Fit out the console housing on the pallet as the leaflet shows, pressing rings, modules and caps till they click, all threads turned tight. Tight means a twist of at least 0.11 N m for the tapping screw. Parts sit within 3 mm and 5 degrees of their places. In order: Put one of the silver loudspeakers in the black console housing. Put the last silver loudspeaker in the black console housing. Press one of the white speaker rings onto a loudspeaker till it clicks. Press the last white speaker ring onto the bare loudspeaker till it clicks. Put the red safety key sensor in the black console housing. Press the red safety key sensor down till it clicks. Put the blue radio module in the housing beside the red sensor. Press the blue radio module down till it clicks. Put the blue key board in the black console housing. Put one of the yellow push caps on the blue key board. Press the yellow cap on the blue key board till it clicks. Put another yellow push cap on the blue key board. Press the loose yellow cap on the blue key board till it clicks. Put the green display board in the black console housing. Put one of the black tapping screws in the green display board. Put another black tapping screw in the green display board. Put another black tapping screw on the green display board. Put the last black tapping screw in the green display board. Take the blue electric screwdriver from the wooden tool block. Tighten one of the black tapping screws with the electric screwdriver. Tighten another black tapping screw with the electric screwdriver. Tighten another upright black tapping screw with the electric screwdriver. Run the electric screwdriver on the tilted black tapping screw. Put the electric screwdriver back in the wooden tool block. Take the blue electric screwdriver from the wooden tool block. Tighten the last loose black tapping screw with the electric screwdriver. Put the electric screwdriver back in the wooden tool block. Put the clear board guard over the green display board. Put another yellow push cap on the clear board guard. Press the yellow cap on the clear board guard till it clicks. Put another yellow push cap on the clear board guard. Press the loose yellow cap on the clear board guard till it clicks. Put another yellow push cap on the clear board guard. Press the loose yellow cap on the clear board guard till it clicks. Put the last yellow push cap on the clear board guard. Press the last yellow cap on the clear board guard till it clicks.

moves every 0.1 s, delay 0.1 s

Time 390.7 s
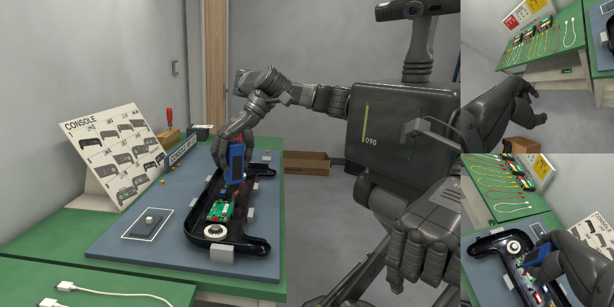C520 R506564407501600497406500466036t514521624i521571626m503572625r488573620l472568609e518521495 L563568318501600500591499542025t515480625i515426626m506456574r490460566l479461559e659505304

R504493506t502540485m502489497r500492498
R504494506
R502495504
hold
hold
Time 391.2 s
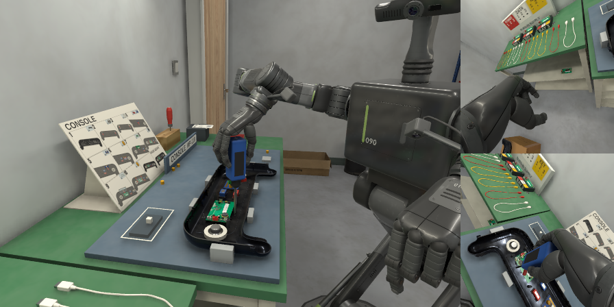C520 R507562408501600497406500466036t515521624i521571626m504573625r486573620l472568609e518520497 L563568318501600500591499542025t515480625i515426626m506456574r490460566l479461559e659505304

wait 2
R499497498
R497496495
R496495494501500500500
R496495494
R497497495
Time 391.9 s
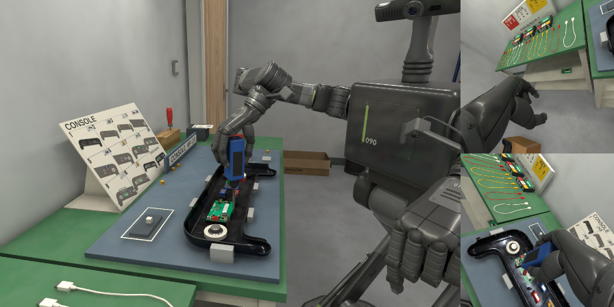C520 R506561406501600498406500466036t515521624i521571626m504573625r486573620l472568609e518520495 L563568318501600500591499542025t515480625i515426626m506456574r490460566l479461559e659505304

R498499496
R498500496
R498500496
R499501498
R500503500
